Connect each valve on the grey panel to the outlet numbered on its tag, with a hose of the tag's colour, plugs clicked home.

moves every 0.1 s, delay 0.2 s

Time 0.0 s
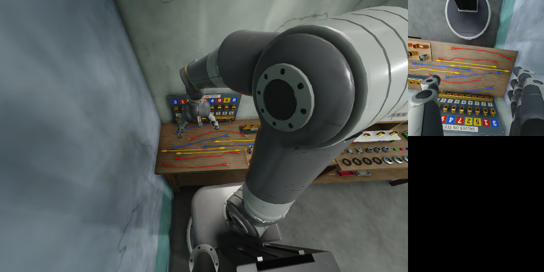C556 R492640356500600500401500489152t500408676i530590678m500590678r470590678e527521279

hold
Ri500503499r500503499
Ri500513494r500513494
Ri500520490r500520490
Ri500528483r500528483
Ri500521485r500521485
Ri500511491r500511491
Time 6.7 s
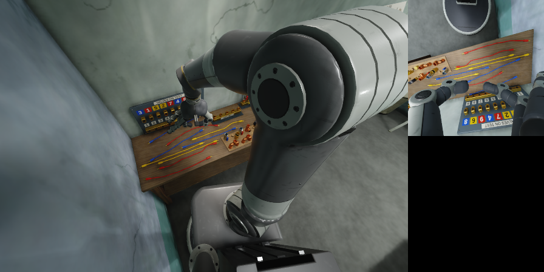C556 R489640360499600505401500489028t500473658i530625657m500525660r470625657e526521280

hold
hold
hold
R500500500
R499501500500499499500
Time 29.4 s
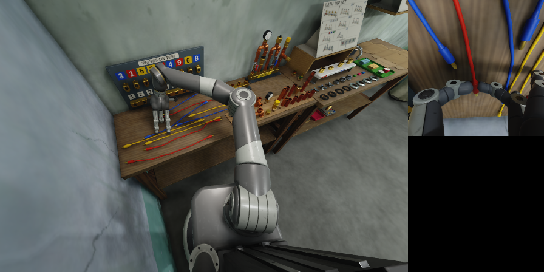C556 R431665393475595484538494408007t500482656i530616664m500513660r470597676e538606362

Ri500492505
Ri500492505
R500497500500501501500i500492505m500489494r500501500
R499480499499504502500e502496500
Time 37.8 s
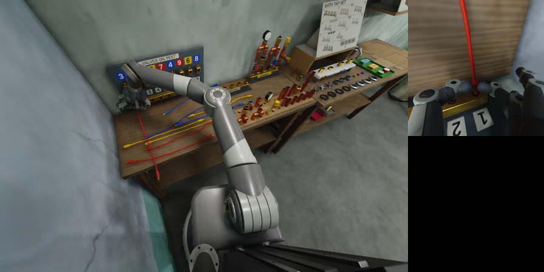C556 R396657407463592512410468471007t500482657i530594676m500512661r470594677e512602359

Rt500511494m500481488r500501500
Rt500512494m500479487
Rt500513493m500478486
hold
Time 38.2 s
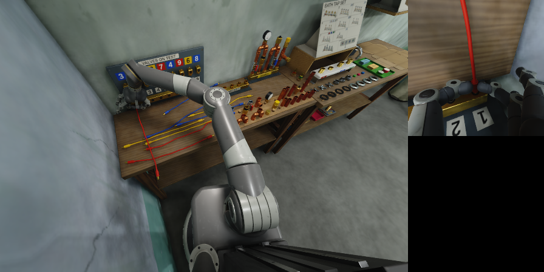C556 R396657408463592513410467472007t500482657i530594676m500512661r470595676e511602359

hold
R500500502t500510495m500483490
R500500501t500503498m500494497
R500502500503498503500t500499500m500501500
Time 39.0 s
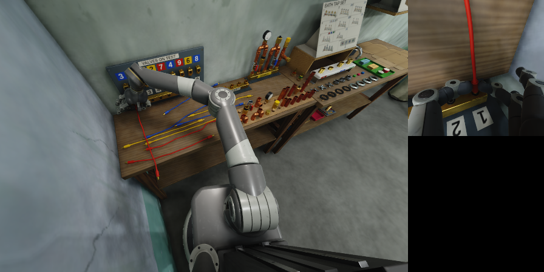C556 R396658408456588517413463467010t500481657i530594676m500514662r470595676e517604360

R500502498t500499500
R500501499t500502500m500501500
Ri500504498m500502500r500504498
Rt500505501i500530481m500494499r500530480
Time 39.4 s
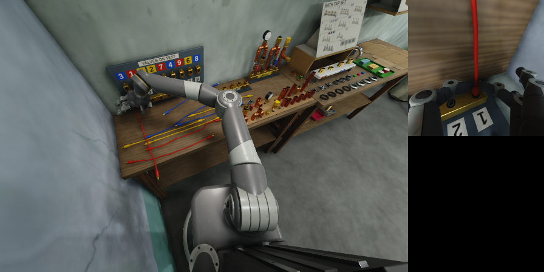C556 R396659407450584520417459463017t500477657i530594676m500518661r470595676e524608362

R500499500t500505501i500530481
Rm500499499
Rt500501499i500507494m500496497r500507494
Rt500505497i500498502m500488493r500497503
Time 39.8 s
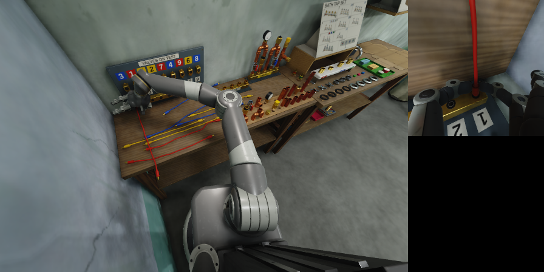C556 R396659407450584520417459463011t500481658i530621660m500516661r470620660e525608362

Rt500509494i500493506m500480488r500494505
Rt500511494i500493506m500479488r500492506
Rt500511494i500492506r500492506
Ri500492506r500492506
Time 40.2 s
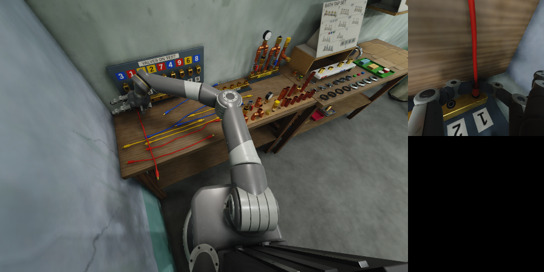C556 R396659407450584520417459463008t500482657i530620661m500514660r470619661e524608362

R500499502i500492506r500492505
R499499503i500492505r500492505
R498499506i500493505r500492505
R498499509i500495503r500492504e493502500
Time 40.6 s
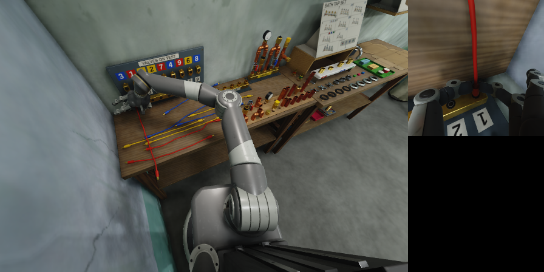C556 R396659407450584520417459463008t500483656i530611668m500514660r470609668e524608362

R497498510i500496502r500492504e492503500
R496498512i500499500m500480488r500493504
R496499513i500498501
R497499511i500496502r500495503
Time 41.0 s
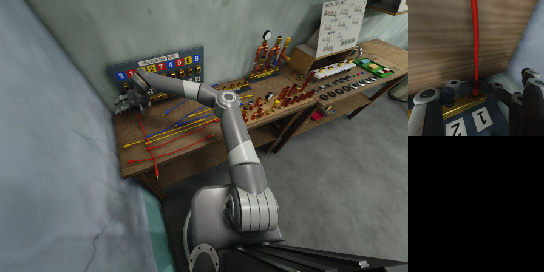C556 R395659409450584520417459463008t500483656i530603673m500514659r470600673e523608362

R498498511
hold
Ri500497501m500480489
hold
R498498510t500508496m500485492
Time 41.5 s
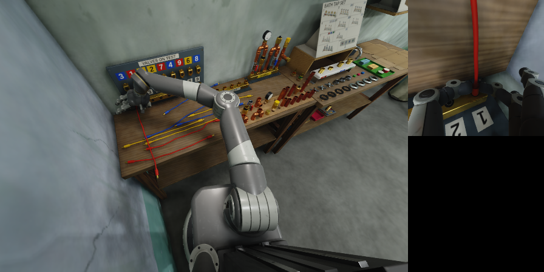C556 R395659409450584520417459463008t500482656i530598675m500513659r470595676e522609362

R499499506t500503499i500501500m500494498
R500499502t500499500i500502499m500501500
R500499501t500498500m500502500
R500500502t500497500m500502499
Rt500496500m500503500
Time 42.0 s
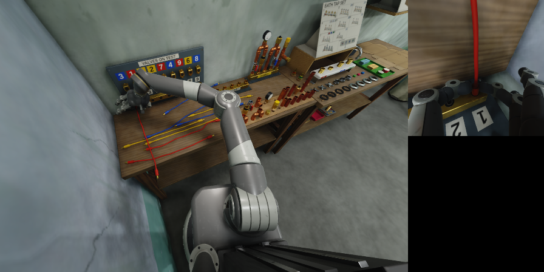C556 R395659409450584521417459463011t500481656i530599675m500515660r470595676e523608362

R499500500m500503500
Rt500499500m500502500
Ri500507496m500503500r500509496
Rt500497501i500515491m500504500r500517491
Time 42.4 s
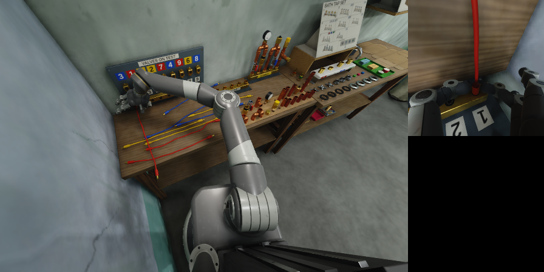C556 R395659409450584520417459463018t500477656i530599674m500519660r470595676e522608362

R502498496i500516490m500504500r500519489
R504496492i500515490r500515490
R508492486t500498501i500511491m500502500r500512491
R511489481500500499500i500508494r500510492e516493500
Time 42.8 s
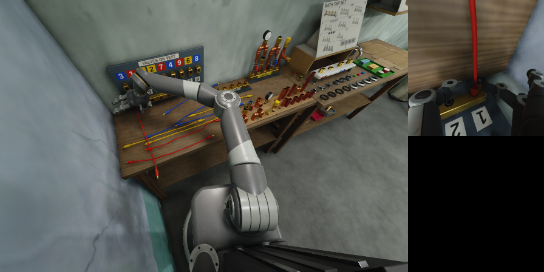C556 R395658408450584520417459463024t500475657i530614665m500523660r470612667e523608362

R515481477501500498500t500499501r500507494e515487500
R518476475501499497500i500504496r500504496
R525475480501494496500
R533481487501489494500
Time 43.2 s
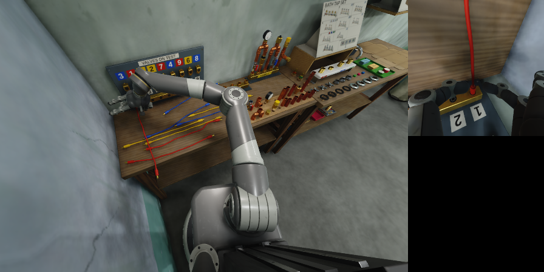C556 R401652399451585522416461462027t500474657i530623659m500524660r470623659e529604362

R541489497501483494500e530491497
R547495504501477494500e534499497
R550499508501474494500e533500496
R550500508502474494500e530497495
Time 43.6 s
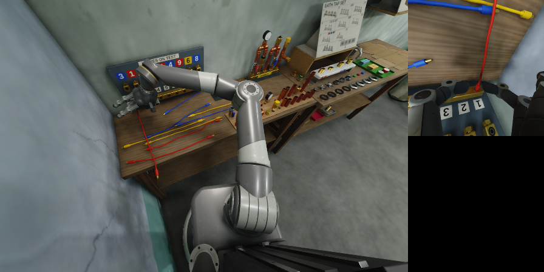C556 R417645395454588515423469445027t500474658i530625657m500524660r470624657e541596360

R550500508503474494500e528496494
R551500509503474495500e526494493
R551500509503475495500e524493492
R551501508504475495500e523492491
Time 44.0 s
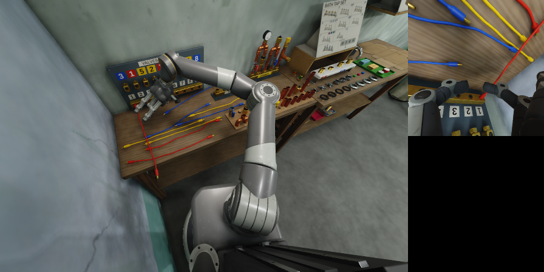C556 R439645397458591502449478417027t500474658i530625657m500524660r470624657e556596358

R550502508505474496500e522493491
R550505508505475496500e522493490
R550509508505475496500e521494490
R547513507504476497500e520497490
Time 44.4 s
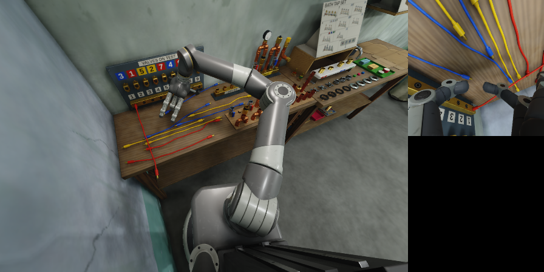C556 R461645400465593494483487402027t500474658i530625657m500524660r470624657e567593354

R539518506504481498500e518502492
R529522505503486499500
R515522503501492499500
R505517501
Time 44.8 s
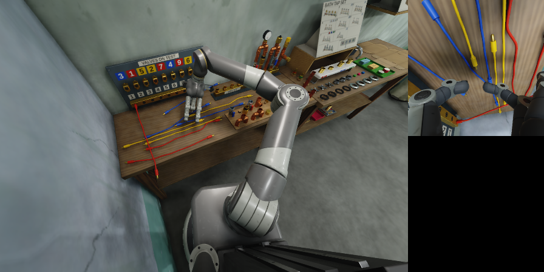C556 R480652403470595490515494401027t500474658i530625657m500524660r470624657e577592349

R501509500
hold
R500500500501500500500
hold
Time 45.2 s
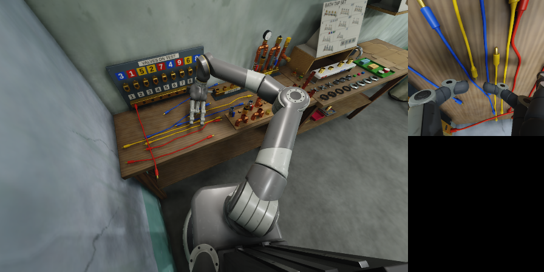C556 R482658403472595489519494402027t500474658i530625657m500524660r470624657e579595349

hold
hold
hold
R507506503500501500500
R514513507
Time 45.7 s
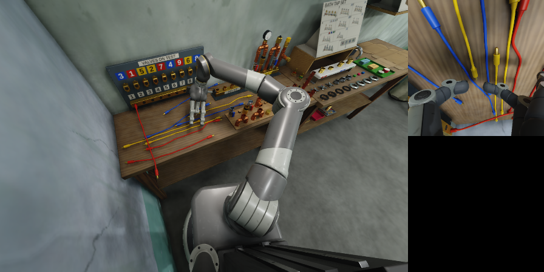C556 R482658403472595489519495402027t500474658i530625657m500524660r470624657e579595349

R517518508499502500500e509512498
R516519507e509514498
R510518505500501500500
R504515502
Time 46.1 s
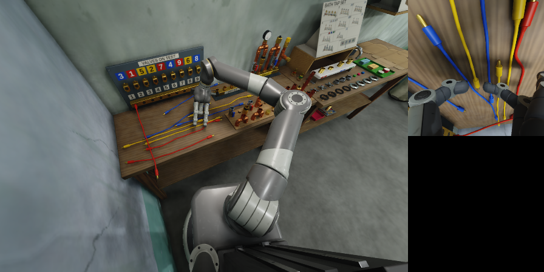C556 R488664406471595489517494402027t500474658i530625657m500524660r470624657e582598348

R497511498
R493507497
R489503495
R486501493
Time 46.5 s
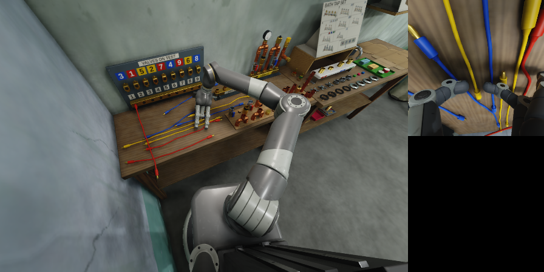C556 R489670406471595490517494402027t500474658i530625657m500524660r470624657e583602348

R484501493
R485501493
R489503494e496505503
R494504496
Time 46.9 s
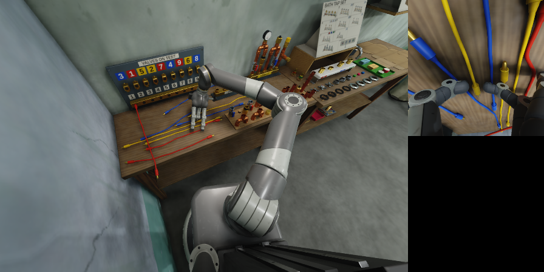C556 R483670404471595490516495402027t500474658i530625657m500524660r470624657e581601349

R497504499
hold
hold
R498503498t500499502
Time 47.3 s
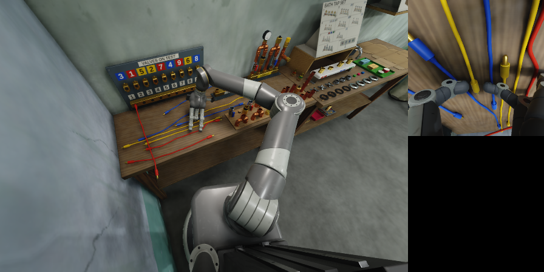C556 R481671403471595491516495401026t500474657i530625656m500524660r470624657e580603350

Ri500499501
hold
Rt500504501m500496500
R499503500t500505501
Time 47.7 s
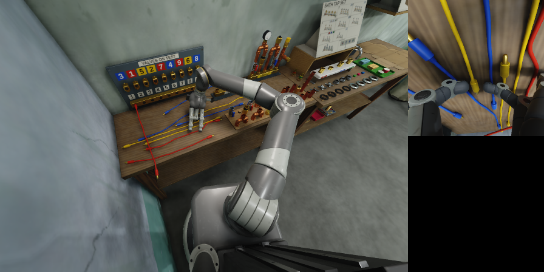C556 R481671403471595491516495401027t500474657i530625656m500524660r470624657e580603350

Rt500505500m500496500
Rt500499500m500496500
Rm500496500
Rm500496500
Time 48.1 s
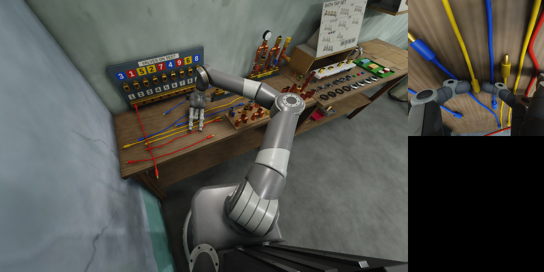C556 R481670403471595491516496401020t500477658i530625657m500520660r470624657e580602350

Rm500496501
Rm500496501
Rm500495500
Rm500494500
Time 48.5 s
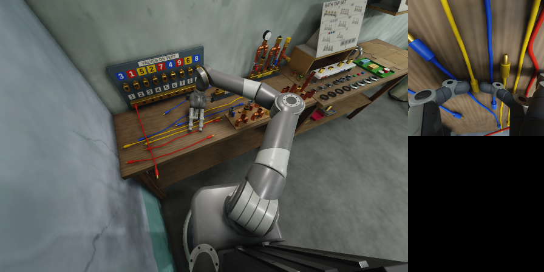C556 R481671403471595491516495401017t500475657i530625657m500515660r470624657e580603350

Rm500494500
Rm500495500
Rt500505500i500499501m500496497r500499501
Rt500510497i500494505m500488492r500495504
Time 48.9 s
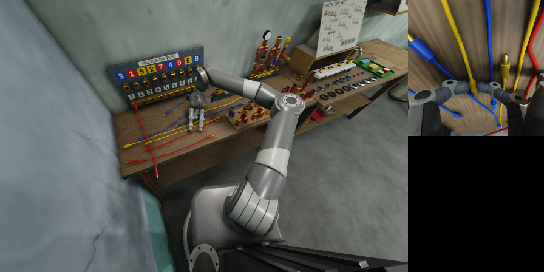C556 R481671403471595491516495401011t500475657i530625657m500510661r470624657e580603350

Rt500515494i500493506m500482487r500493506
R500503499t500515494i500493506m500480487r500492506
R500503499i500492506r500492506
Rt500513495r500492506
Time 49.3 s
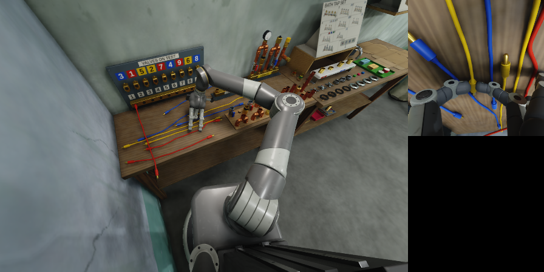C556 R481671403471595490517495402007t500479656i530623659m500509660r470619661e579603350

Rt500513494i500492506m500479486r500492505
Ri500492506r500492505
Rt500514494r500492505
Rr500492505
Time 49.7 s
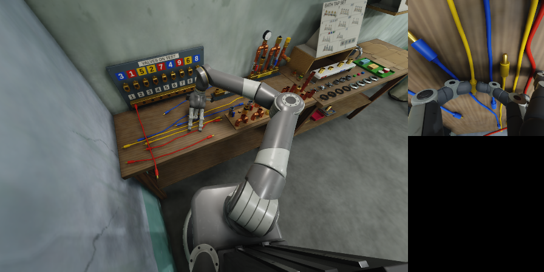C556 R481671403471595489517494402006t500479657i530620661m500509661r470609668e579602351

Ri500492506m500478485r500492504
Rr500491504
R500503500
R500500500
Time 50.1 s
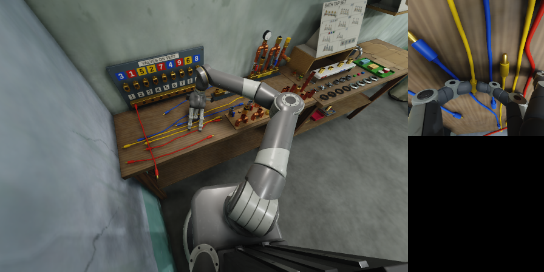C556 R481671403472595489517494402006t500480657i530619661m500509661r470600674e579602351

R500496500
R499487500i500492506m500477485
R499479501i500492505r500499501
R500484500i500492505
